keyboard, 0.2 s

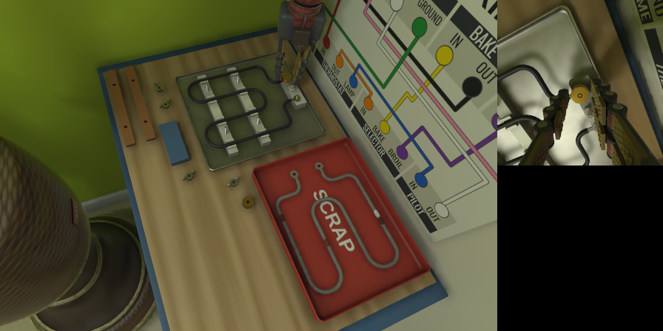R 138 586 556, 0 100 -1, 100 0 -2, 30. Camera 651, 6 89 44, 100 -7 0

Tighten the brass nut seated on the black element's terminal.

> q12
